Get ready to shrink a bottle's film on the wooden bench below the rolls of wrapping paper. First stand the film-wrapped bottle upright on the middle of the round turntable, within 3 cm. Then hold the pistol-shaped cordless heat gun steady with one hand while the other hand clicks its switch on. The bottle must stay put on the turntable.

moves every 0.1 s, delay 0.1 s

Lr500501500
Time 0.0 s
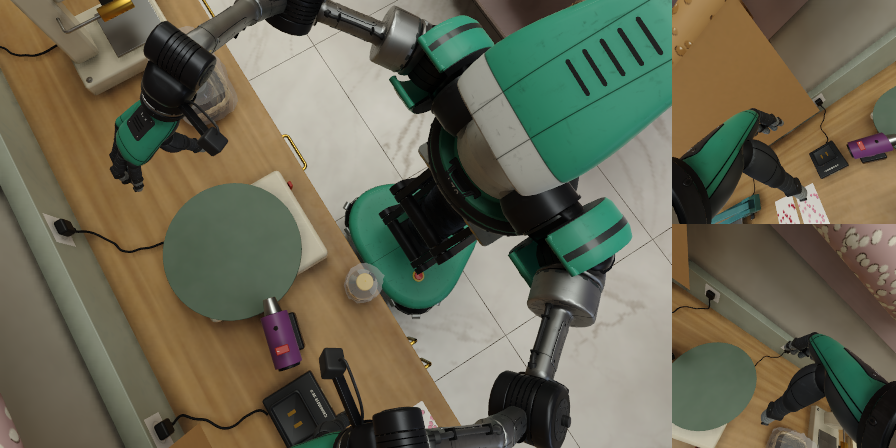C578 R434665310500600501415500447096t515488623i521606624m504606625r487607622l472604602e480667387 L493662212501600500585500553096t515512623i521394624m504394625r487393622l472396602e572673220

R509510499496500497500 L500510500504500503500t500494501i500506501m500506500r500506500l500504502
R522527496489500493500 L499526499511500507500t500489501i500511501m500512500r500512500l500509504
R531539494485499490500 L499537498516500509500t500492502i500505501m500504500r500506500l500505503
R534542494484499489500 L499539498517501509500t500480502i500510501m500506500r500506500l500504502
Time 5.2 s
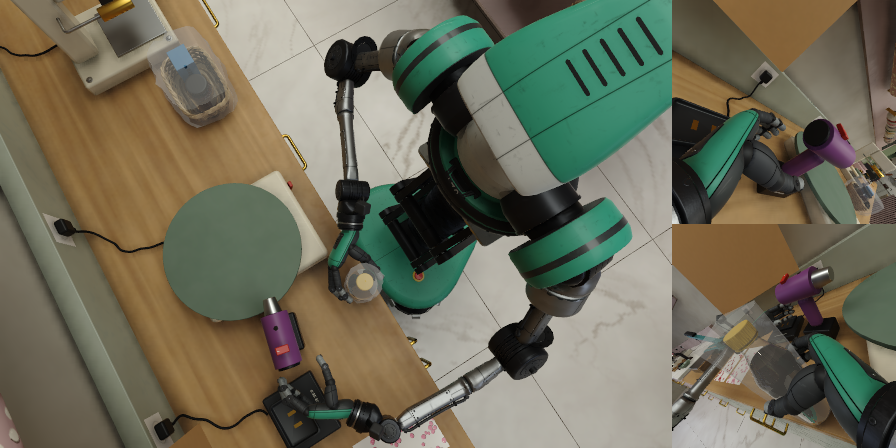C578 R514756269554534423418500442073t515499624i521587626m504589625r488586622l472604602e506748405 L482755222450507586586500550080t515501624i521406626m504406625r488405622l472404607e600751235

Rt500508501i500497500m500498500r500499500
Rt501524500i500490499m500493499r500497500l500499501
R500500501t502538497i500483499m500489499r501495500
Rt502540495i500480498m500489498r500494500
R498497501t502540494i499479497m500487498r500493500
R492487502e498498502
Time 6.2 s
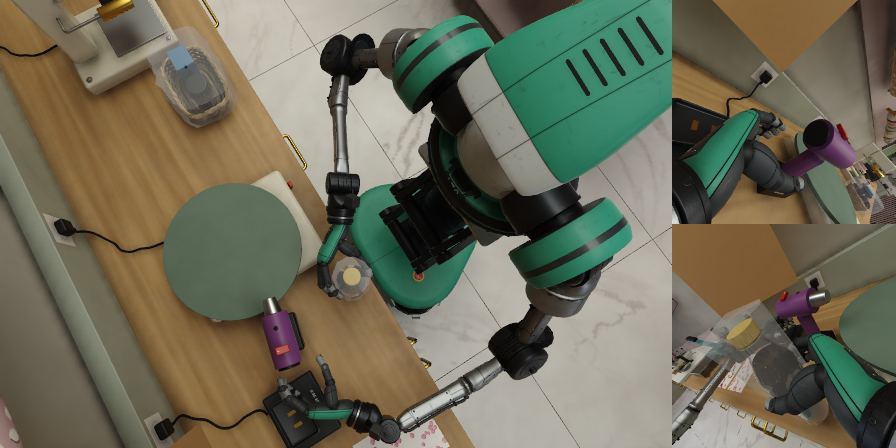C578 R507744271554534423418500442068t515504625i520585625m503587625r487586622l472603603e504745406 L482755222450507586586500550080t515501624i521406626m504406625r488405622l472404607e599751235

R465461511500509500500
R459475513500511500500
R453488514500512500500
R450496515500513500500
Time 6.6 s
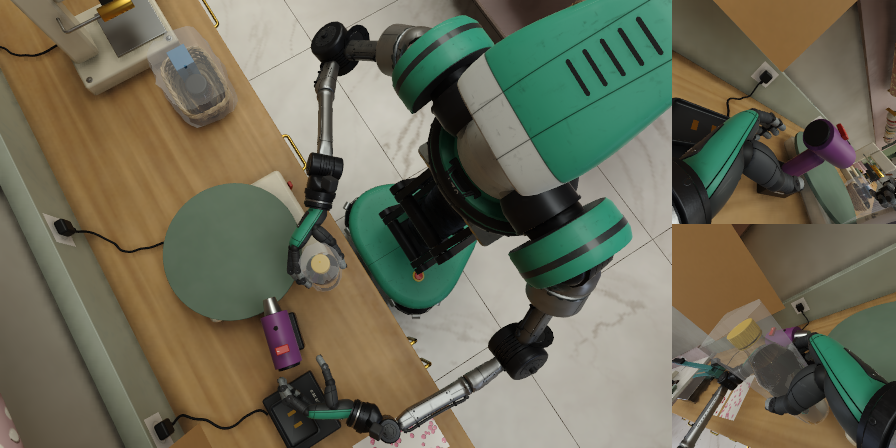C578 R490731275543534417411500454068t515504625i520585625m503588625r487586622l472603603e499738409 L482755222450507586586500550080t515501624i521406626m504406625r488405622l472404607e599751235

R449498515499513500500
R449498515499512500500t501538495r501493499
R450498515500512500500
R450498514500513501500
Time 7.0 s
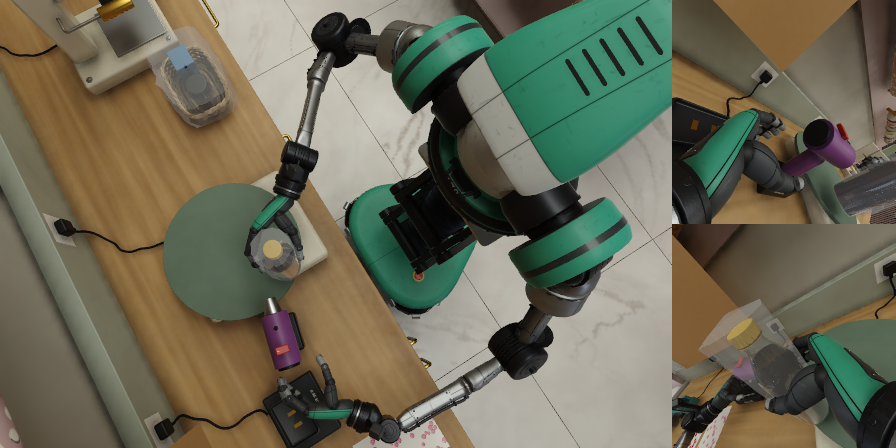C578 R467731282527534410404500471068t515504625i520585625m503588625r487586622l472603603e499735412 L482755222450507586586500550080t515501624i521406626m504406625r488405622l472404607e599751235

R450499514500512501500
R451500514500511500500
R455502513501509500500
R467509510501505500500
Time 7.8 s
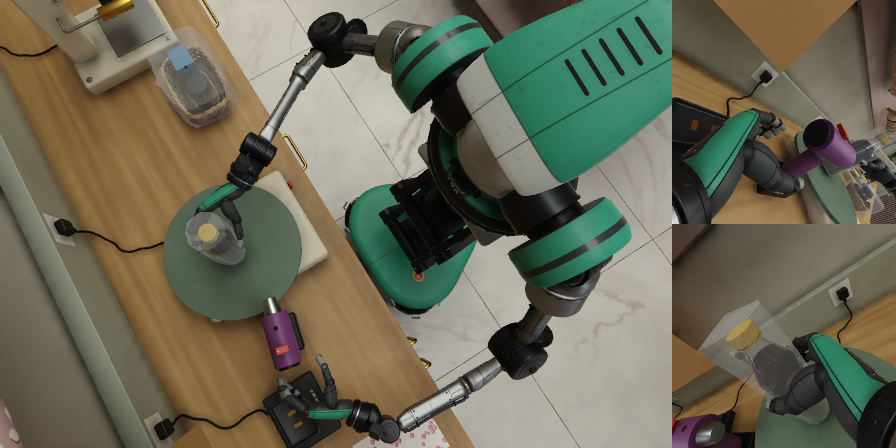C578 R436736289509534406401500490068t514504625i520585625m503588625r487587621l472603603e496734411 L482755222450507586586500550080t515501624i521406626m504406625r488405622l472404607e599751235

hold
R501498501
R501499501
R501502501
R501504500 L498500504
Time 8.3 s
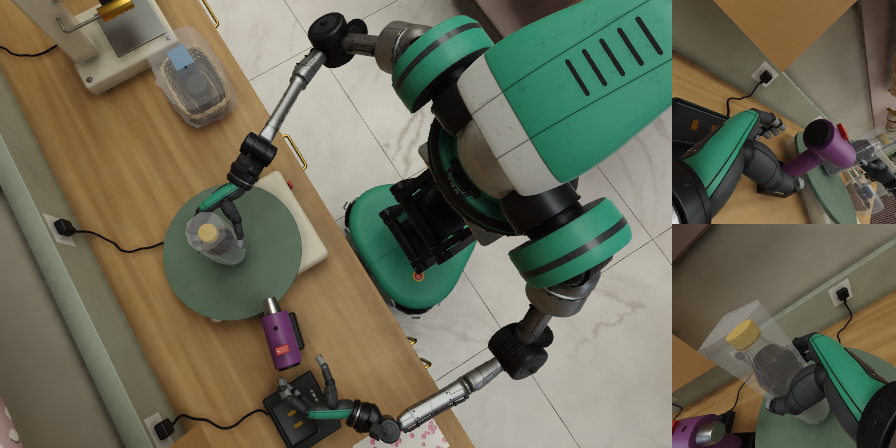C578 R437736290509534406400500490068t514504625i520585625m503588625r487587621l472603603e497734411 L482755222450507586586500550080t515501624i521406626m504406625r488405622l472404607e599751235

R501506500 L490503517
R501506500t502527498i500485499m501491499r501495500 L482505529500501500500
Rt500508500i500496500m500497500r500499500 L481505532
R500501501500501500500t499499500i500501500m500501500r500501500 L484502528
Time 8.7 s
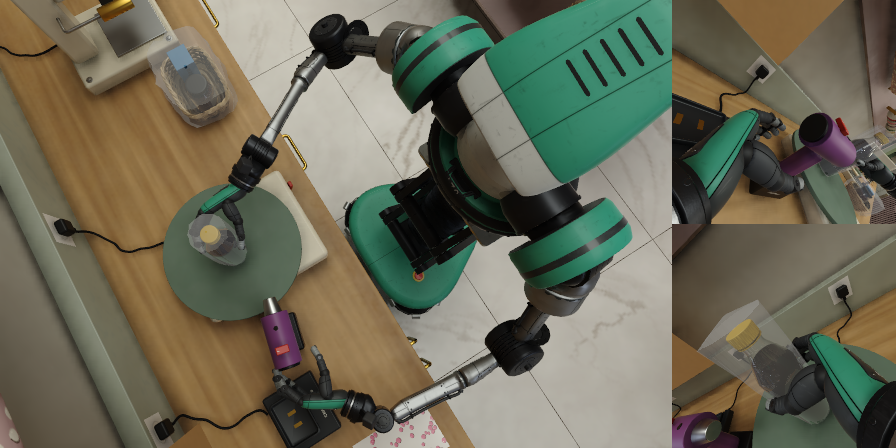C578 R437738289509534406400500490068t515504625i521585625m504588625r487587621l472603603e497735411 L478756229450507587587500550080t515501624i521406626m504406625r488405622l472404607e597752237

Rt499499500i500501500m500502500r500502500 L488501522
R501501501t499499500i500502500m500502500r500502500 L490501518t500497500i500502500m500503500r500503500l500502501
Rt499499500i500502500m500502500r500503500 L493501514t500495500i500504500m500505500r500505500l500504502
Rt500495500i500508500m500507500r500508500 L495500510t500495500m500505500r500505500
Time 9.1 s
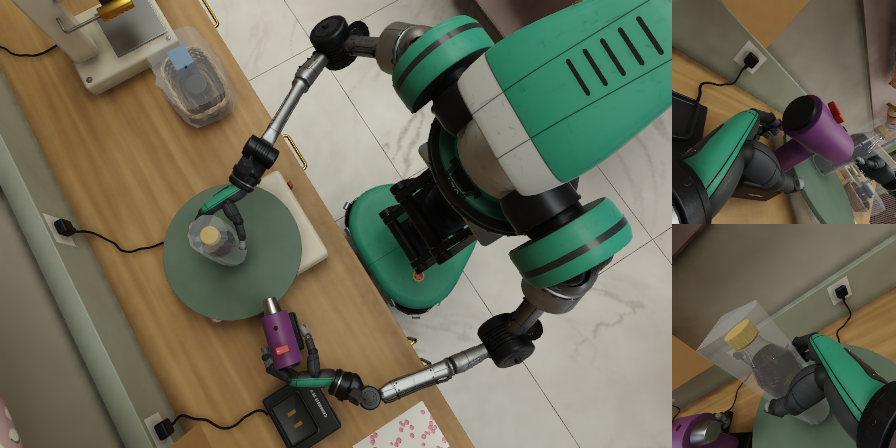C578 R437738289508534406400500491073t514501625i521588625m504590625r487589621l472603603e498736411 L472757239451507587587500550079t515500624i521406626m504406625r488406622l472404607e594754241

Rt501489499i500516499m500514500r500513500l500501500 L497500505t500495500i500504500m500505500r500505500l501504501
R500499502t501489499i500517498m500515500r500514500 Lt500495500i500504500m500505500r500505500l501505501
R499498510t501492499i500510499r500510500 Lt500495500i500504500m500505500r500505500l500507501
R498496520r501506500l500501499 Lt500496500i500504500m500505500r500505500l500507500
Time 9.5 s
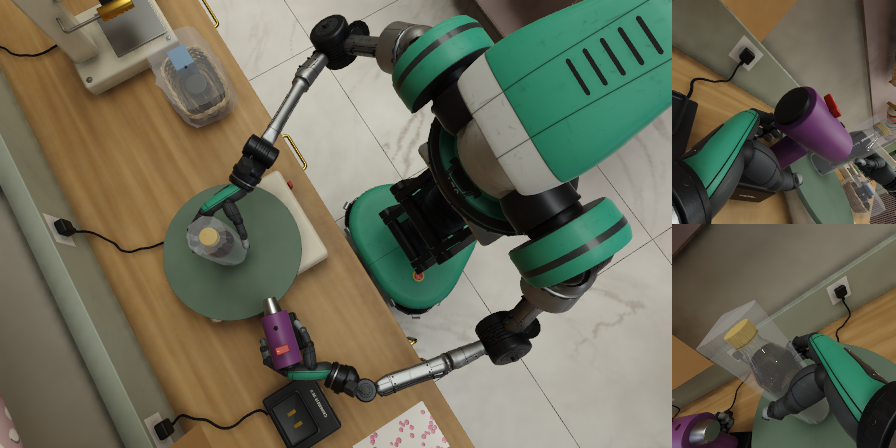C578 R437738290508534406400500491096t515491624i521604624m503603625r487601622l472603603e498735411 L470758242451507587587500549067t515494624i521411626m504413625r488412622l473410609e593755242

R498495530 Lt500496500i500504500m500505500r500505500l500505500
R497493536i500499500 Lt500496500i500504500m500505500r500505500l500505500
R497493539 Lt500496500i500504500m500505500r500505500l500506500
R497493536 Lt500496500i500504500m500505500r500505500
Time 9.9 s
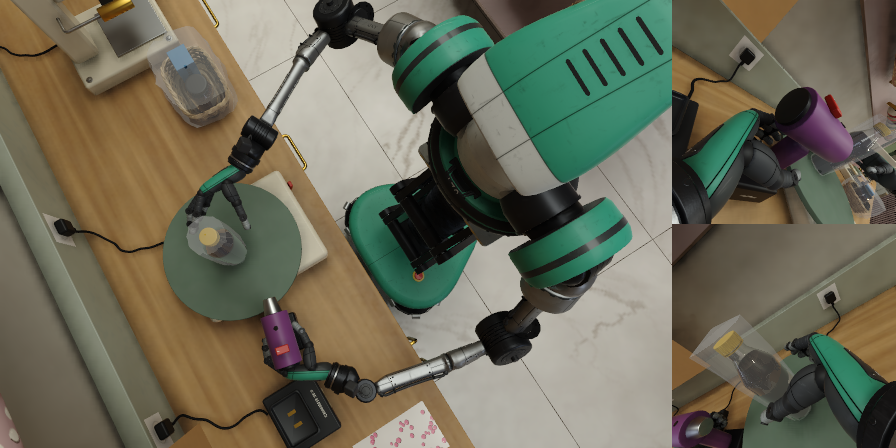C578 R436737302508534406400500491096t515488623i521604625m503607625r488607622l473601604e500726422 L470758241451507587587500550056t515489624i521416626m504419625r488419622l473418609e593755242

R498495521 Lt500496500i500505500m500505500r500505500l500505500
Lt500496500i500505500m500505500r500505500l500505500
L500500500t500496500i500505500m500505500r500505500l500505500
Lt500496500i500506500m500505500r500505500l500505500
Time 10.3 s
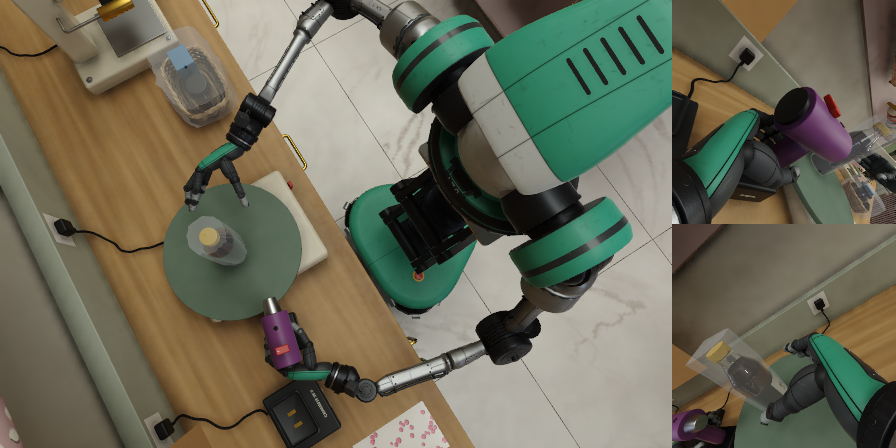C578 R435735312508534406400500491096t515488623i521601626m503607625r488607622l473601604e502714429 L470758241451507587587500550046t515484624i521422626m504425625r488425622l473425609e593755241

Lt500496500i500506500m500505500r500505500l500505500
Lt500496500i500506500m500505500r500505500l500505500
Rt510506502i501506498m501501500 Lt500501500i500506500m500505500r500505500l500505500
Rt542533499i502522490m501510498r499505498l499504498 Lt500501500i500506500m500505500r500505500l500505500
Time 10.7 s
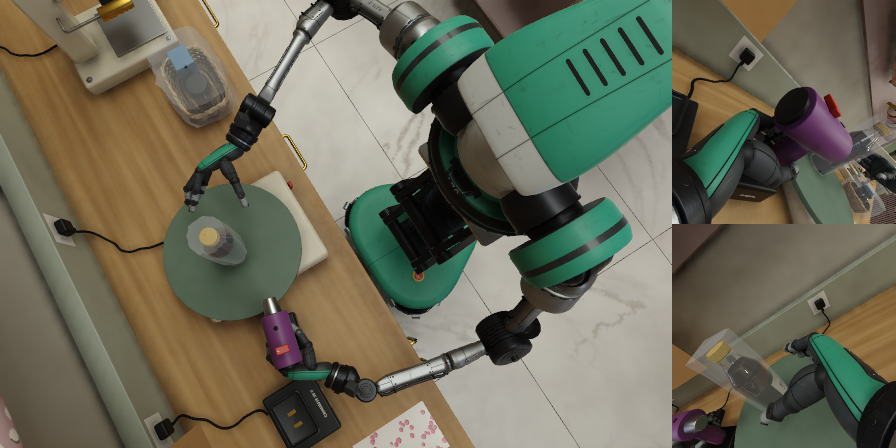C578 R435735311508534406400500491096t515488623i521601626m503607625r488607622l473601604e502714429 L470758242451507587587500550036t515481624i521429626m504431625r488431622l473431609e593755241

Rt559563483i504532482m500524494r498516493l497505497 Li500506500m500505500r500505500l500499500
Rt546586463i505532477m500538483r496524488l491515489 Li500506500m500505500r500505500l500499500
Rt502587452i504525477m500534480r496527483l490516486 Li500506500m500501500r500500499
Rt480559464i502513487m500517488l491517485 Li500506500r500499500
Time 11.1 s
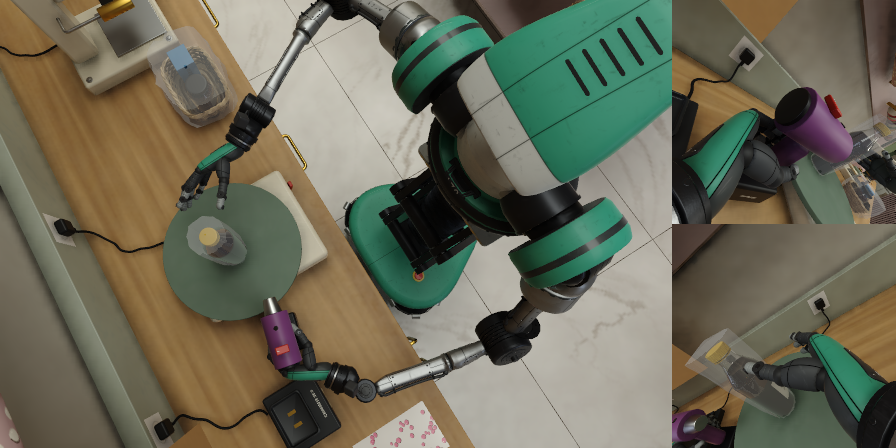C578 R434735311508534406400500491071t576545609i524631610m504631619r486622615l470605602e502714429 L470758241451507587587500550031t515482625i521436626m504436626r488436622l473432609e593755242

Rt484524486i501504495m500508492r498510491l495509491 Lt500495499i500502499m500502499r500501500
Rt492505499i498495505m500499501r499506494l498504496 Lt500492499i500503499m500503499r500501500
Rt498490508i492467524m499471517r500487509l499498501 Lt500493499
Rt490476512i491434528m500418513r503441519l503467517 Li500504499m500503499r500502499
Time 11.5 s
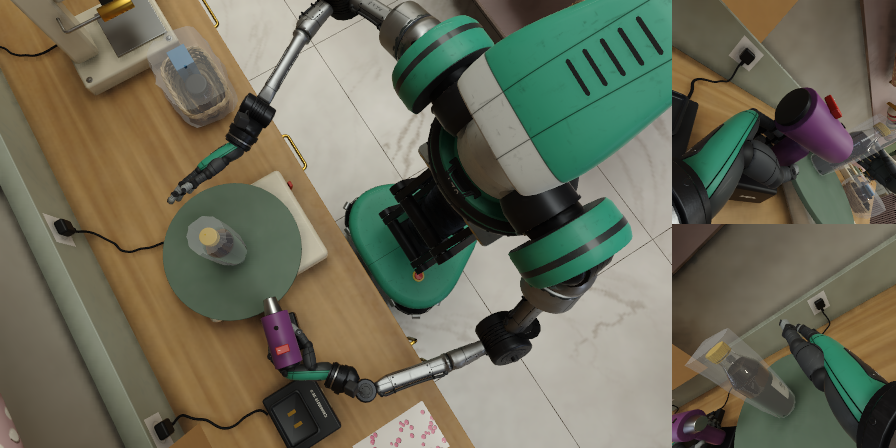C578 R435735311508534406400500491030t561600577i526640601m504650605r483641601l461621588e502714429 L470758241451507587587500550029t515482624i521437626m504437626r488436622l473432609e593755241

Rt479462509i494423519m502400474r506405493l512430505 Lr500501500
Rt468455497i498442504m503428452r507417459l515425474
Rt474467493i500470497m502473458r502457448l511452456
Rt484481494i499490498r501490472l506486467 Lr500502499
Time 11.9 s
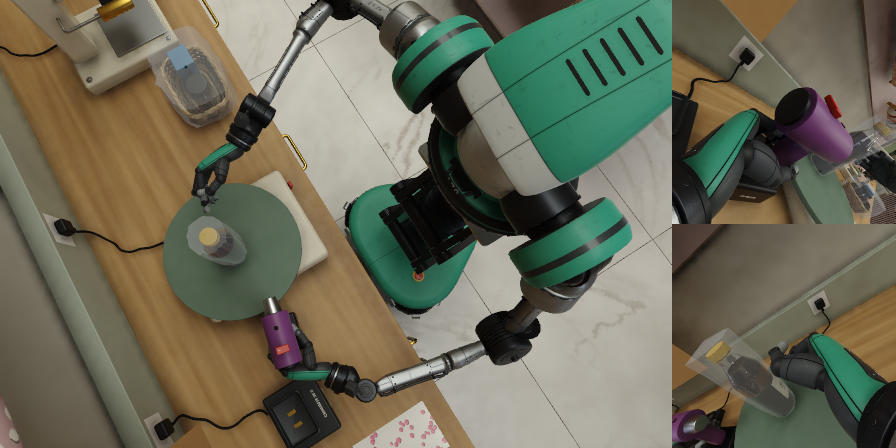C578 R435735311508534406400500491000t539566588i517563628m505547591r489549599l472552595e502714429 L470758241451507587587500550029t515481624i521437626m504437626r487435622l473432609e593755241

Rt493495496i500496499m500499495r501499492l503499489
Rt496496498i500495499r500501496l501501496
R502499500500499500500i501495499m500500499r500501496 Lt501482497i499510497m500506498l500501500
R514492496503496504500 Lt503469491i499517493m500510496r500504499
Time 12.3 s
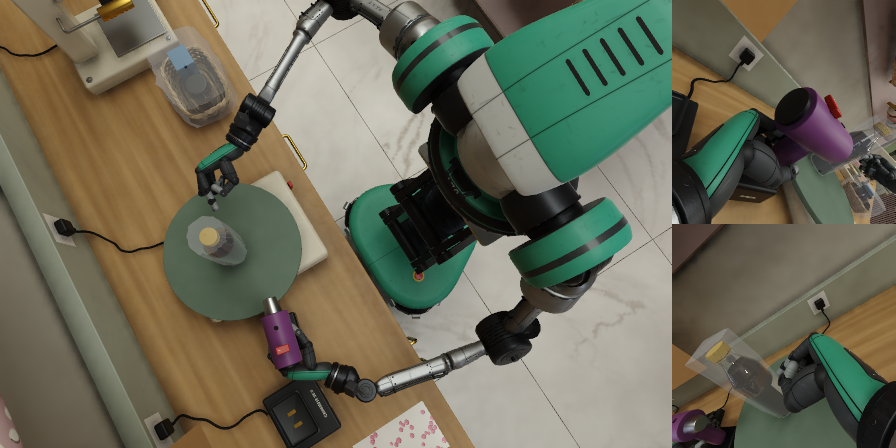C578 R435735311508534406400500491000t522547581i517551625m506543574r490540569l477538562e502714429 L470758241451507587587500550029t515481624i521438626m504437626r487436622l473432609e593755242

R528484491506493509500t500499500l500500499 Lt504460486i499521491m500512495r501505499l500502500
R537480488508491512500 Lt504461486
R539478487509490513500 L501500500500500500500t504461486i499522491m501513495r501505498l500502500
R538478486509490513500 Lr500506498
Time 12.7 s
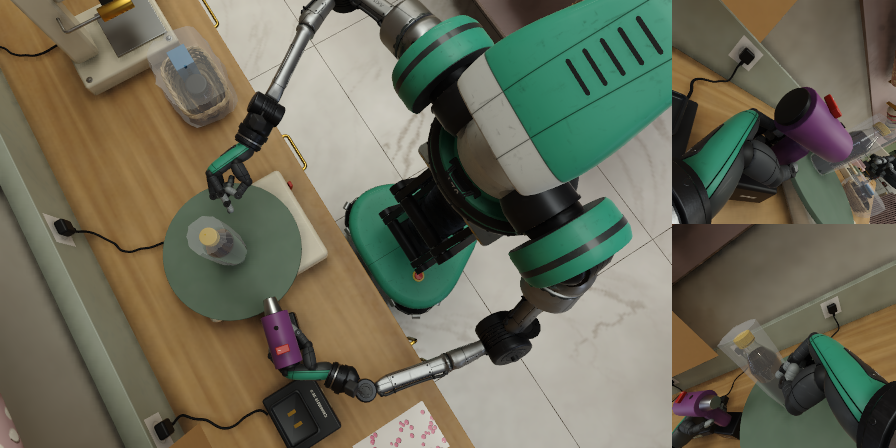C578 R445730308512542410402490482000t521544580i518547624m506544574r490540566l478539560e502709431 L470758242451507587587500549026t515479624i521438626m503437625r488436622l473433609e593755242

R536479484508491512500 L500499500500500500500l500502500
R534481480508491512500 L500499500
R532482475509490512500
R527484468509490512500
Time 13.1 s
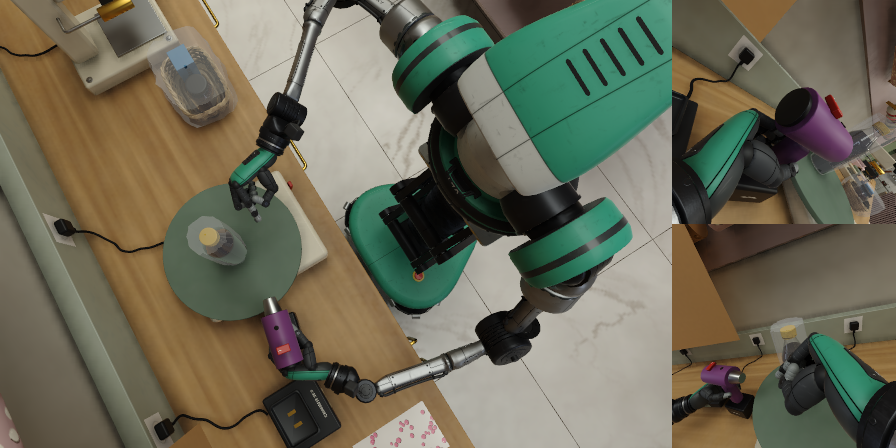C578 R461721301514556419409475466000t521544580i518547624m506544574r490540566l478539560e500708430 L470758242451507587587500549026t516480624i523439625m504438626r487437621l473434609e593755242

R522487463508490512500
R515490459508490512500
R510493456508491512500 Lr501504499l500502500
R505496455508491513500
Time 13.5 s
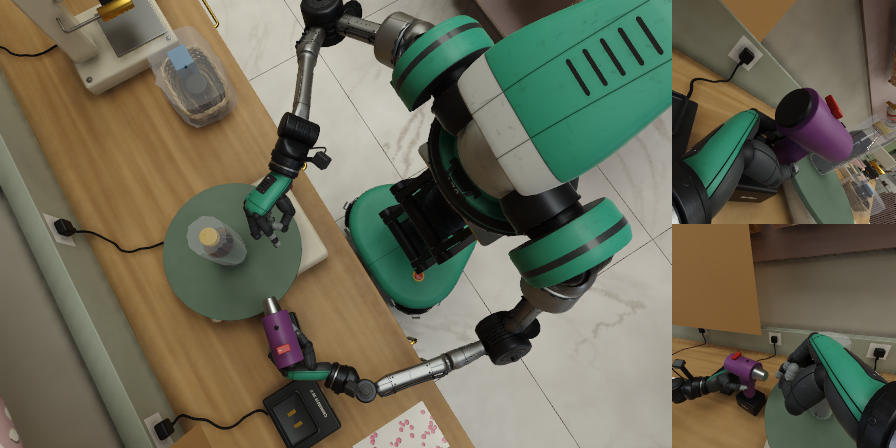C578 R471716286514569429421465449000t521544580i518547624m506544574r490540566l478539560e490722413 L470758242451507587587500549026t515480625i523439625m504438625r487437621l473435609e593755242

R501498455508491513500
R499498455508491512500
R499499455508491512500
R498499456508491513500 Ll501502499
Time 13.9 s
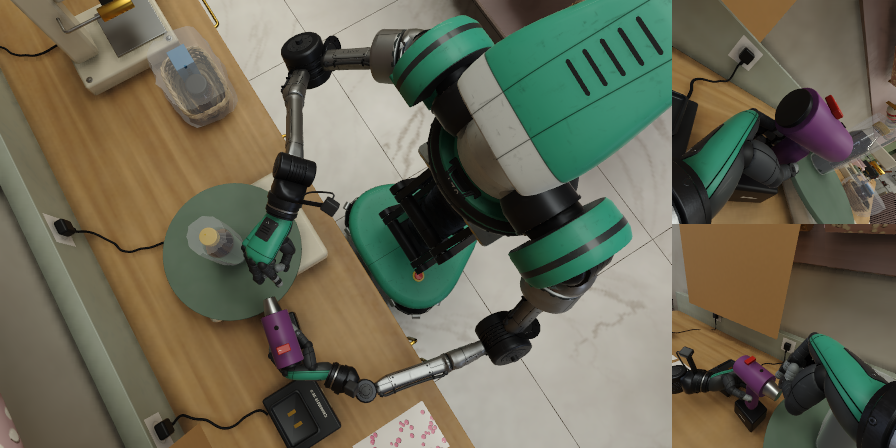C578 R472715267510580441437459434000t521544580i518547624m506544574r490540566l478539560e481724389 L470758242451507587587500549026t516480625i523439625m504439625r488437621l473435610e593755242

R497500456508492513500
R497503456507493511500
R498507457505494508500
R498513466503497505500 Lt504460485m500511495l500501500
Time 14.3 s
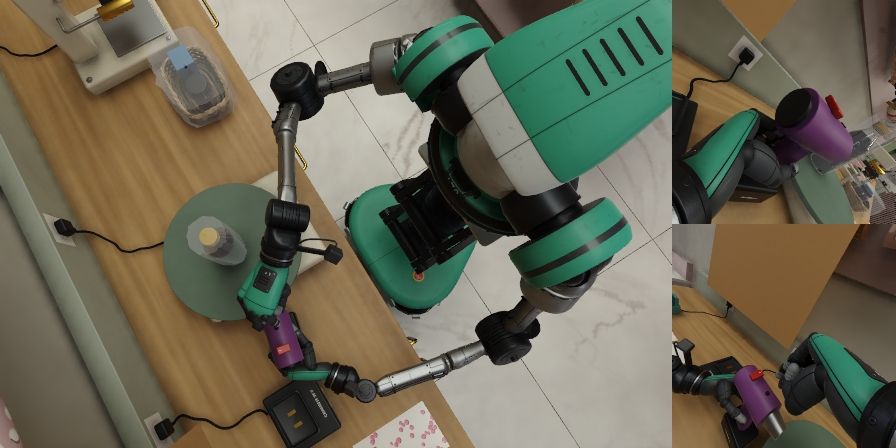C578 R471716247501588453455458421000t521544580i518547624m506544574r490540566l478539560e478718368 L470758242451507587587500549026t516480625i523439625m504439625r488437621l473435609e593755242

R498519478
R498515489
hold
R499501501
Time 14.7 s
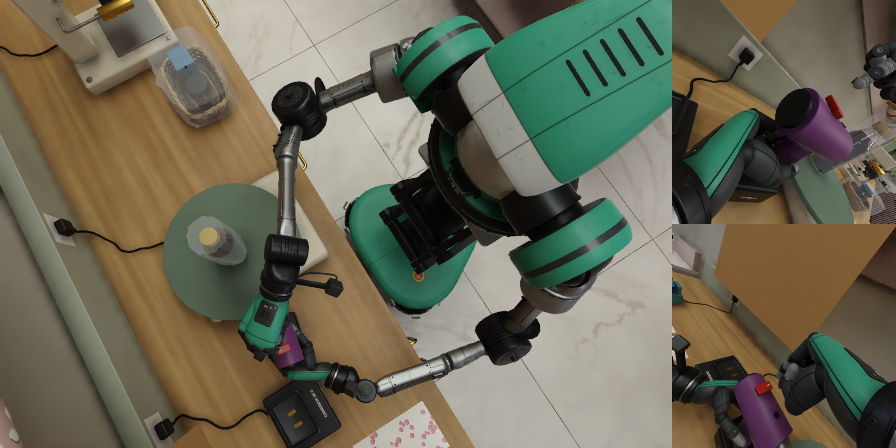C578 R471722236499590456460459418000t521544580i518547624m506544574r490540566l478539560e480718358 L470758241451507587587500549026t516480625i523439625m504439625r488437621l473435609e593755242

R499500501499500500500
hold
R500500500
R501505500
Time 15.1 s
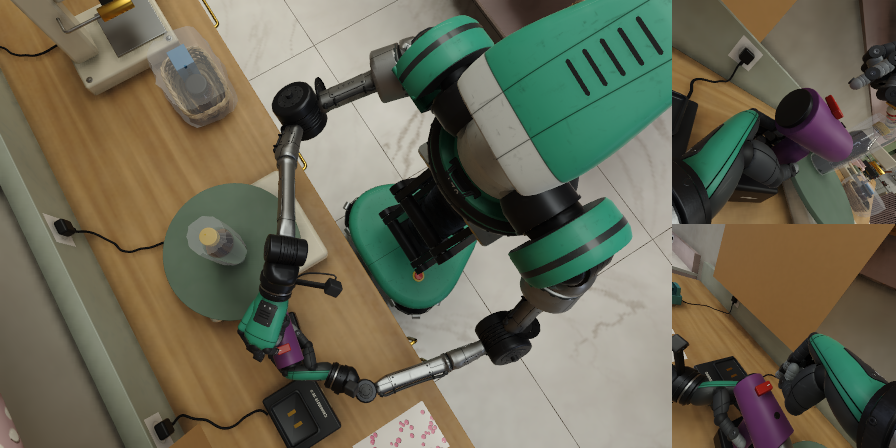C578 R471722236499589455460458418000t521544580i518547624m506544574r490540566l478539560e480718359 L470758241451507587587500549026t516480625i523439625m504439625r488437621l473435609e593755242

R502511499
R502513499
R502510499
R501507500
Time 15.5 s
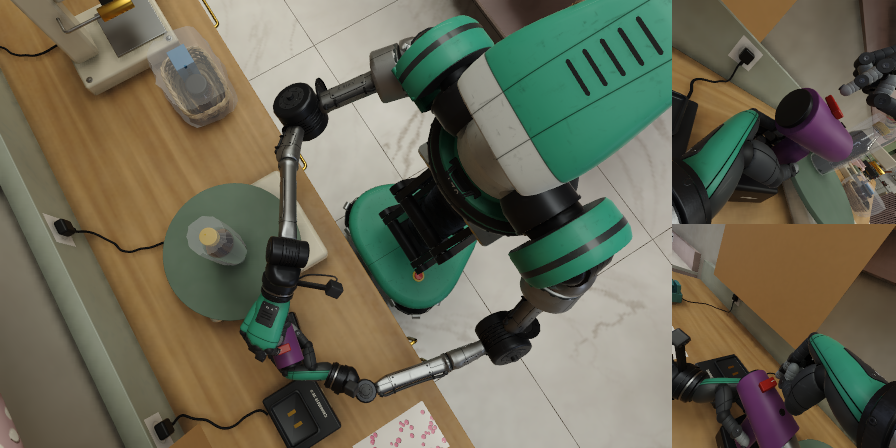C578 R471726236499589455460458419000t521544580i518547624m506544574r490540566l478539560e480720359 L470758241451507587587500549026t516480625i523439625m504439625r488437621l473435609e593755242

R500506500
R500506501
R501506501
R501504500
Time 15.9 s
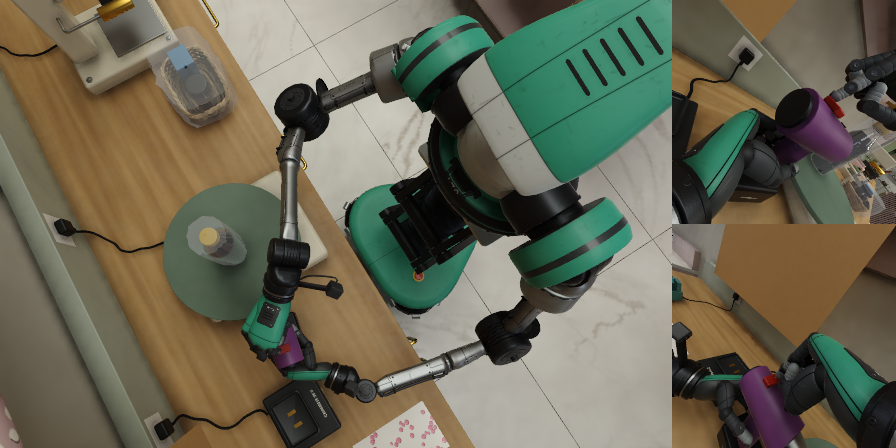C578 R471729236499589455459458419000t521544580i517548624m506544574r490540566l478539560e481721360 L470758241451507587587500549026t516480625i523439625m504439625r488437621l473435609e593755242

hold
hold
R501491500
R502479503 Lt502469492i497517494m501509497r500503499l501501500
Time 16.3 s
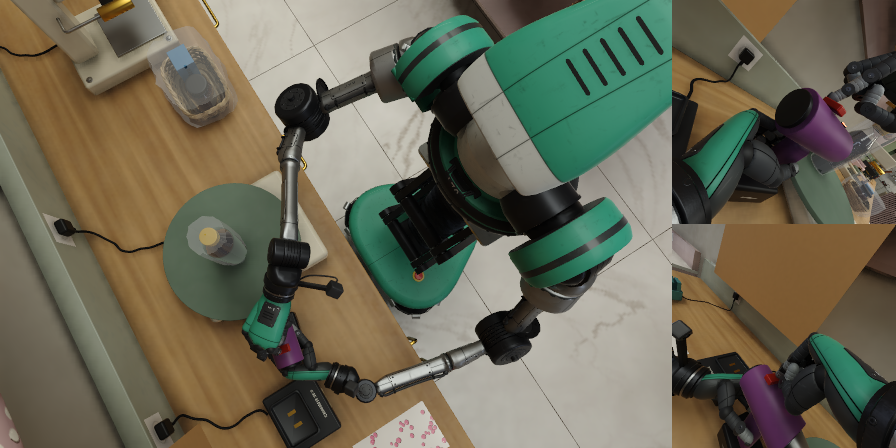C578 R471730236499589455459458419000t521544580i517548625m506544574r490540566l478539560e481721360 L470758241451507587587500549026t516480624i523439625m504439625r488437621l473435609e593755242

R504470513 Lt501489498i499506498m500503499r500501500
R506470525e494493516 Lt500501500i501500500m500499500r500499500l500499500
R509477536 Li501499500m500499500r500498500l500498500
R511485543 Lt500501500i501498500m500498500r500498500l500497500
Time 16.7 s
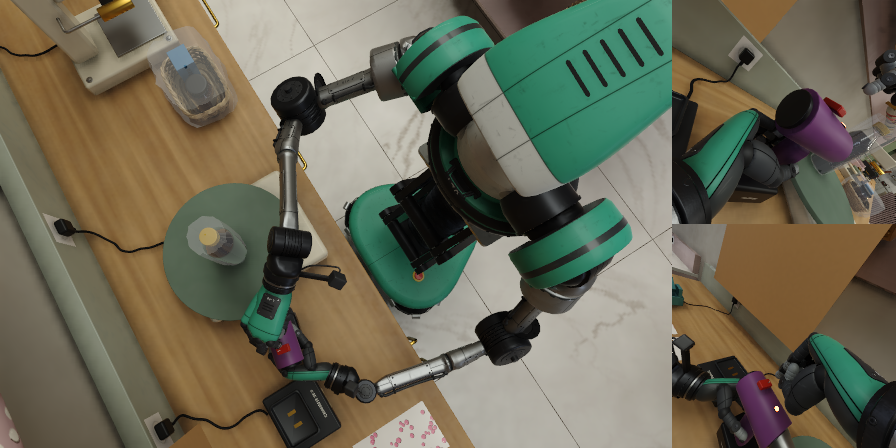C578 R473719241499589455460458419000t521544580i518547624m506544574r490540566l478539560e479718363 L470758241451507587587500549028t515482625i522439626m504438626r488437622l474435609e593755242

R512489545 Lt500501500i500498500m500498500r500497500l500497500
R512490545 L501500499t500503499i500493499m500493499r500494500l500494500
R512490545 L505500491t500506499i499487499m500488499r500489500l499489500
R512492543 L510499481t500508500i499483500m500485500r500485500l500488500e506496492
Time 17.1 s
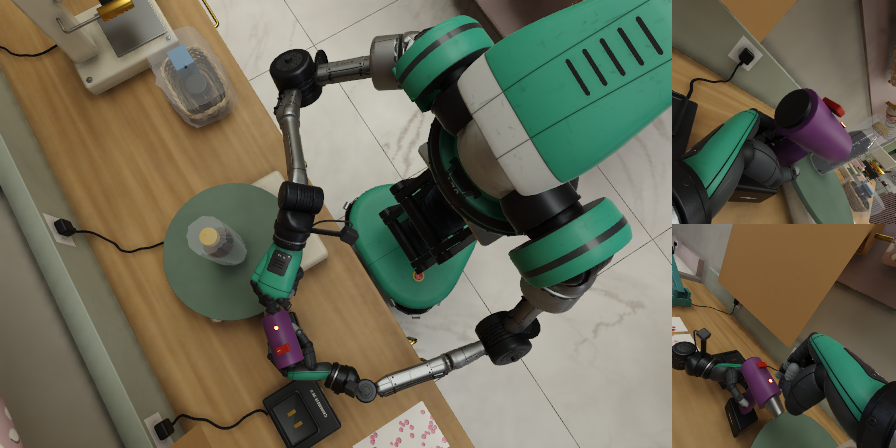C578 R477714260498589454460458419000t521544580i518547624m506544574r490540566l478539560e477717379 L470757241451507587587500549033t515484625i523435626m504435625r488433622l473431609e593755241

R508495526 L516498472t500511500i499482500m500483500r500484500l499483500e508494489
R503498508 L520497466t500513500i499483500m500482500r500484500l500484498e508493489
L522497461t500508500r500488500e508492489
L521498462l500495498e506492489
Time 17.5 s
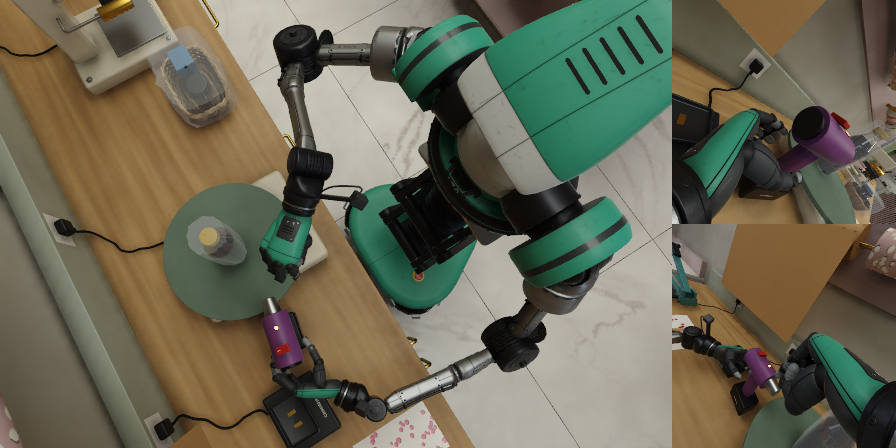C578 R481711272498589454460458419000t521544580i518547624m506544574r490540566l478539560e478715390 L477757230451507587587500549066t515495624i522414625m504414625r488414622l472411609e596753238

R500500500 L513498476m500498500
hold
hold
hold
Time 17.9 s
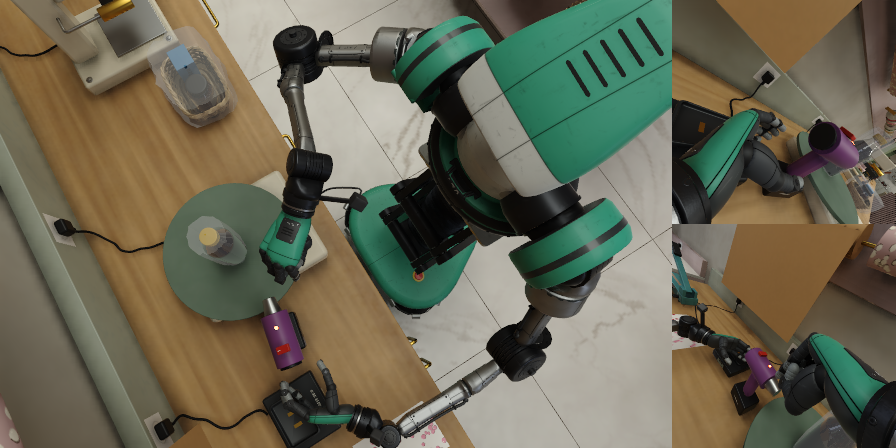C578 R481711272499589455460458419000t521544580i518547624m506544574r490540566l478539560e478715390 L483756219451507587587500549076t515499624i521408625m504407625r488407622l473408608e598750234

L500500500
hold
hold
hold
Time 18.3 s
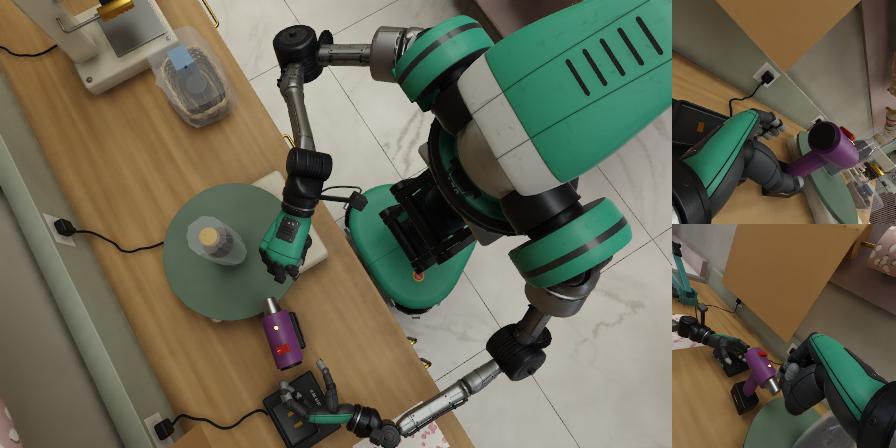C578 R480711272499589455460458419000t521544580i518547624m506544574r490540566l478539560e478715390 L483756220451507587587500549076t515499624i521408625m504407625r488407622l473408608e598750234

hold
hold
hold
hold
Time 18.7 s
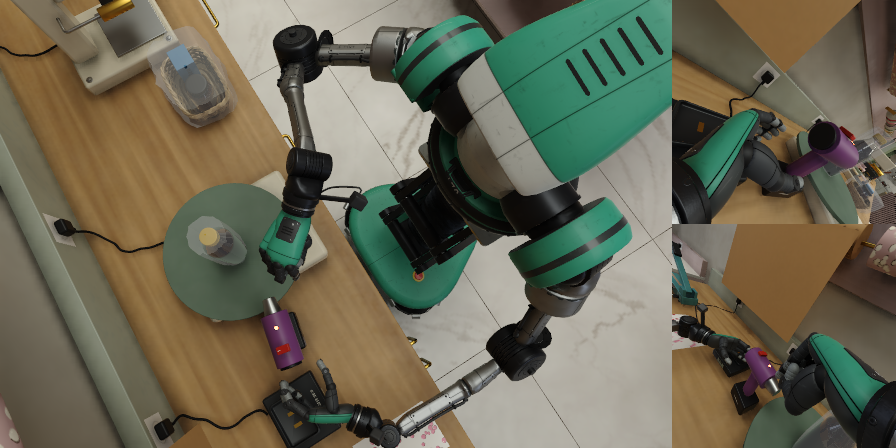C578 R480711272499589455460458419000t521544580i518547624m506544574r490540566l478539560e478715390 L482756220451507587587500549076t515499624i521408625m504407625r488407622l473408608e598750234

hold
hold
hold
hold
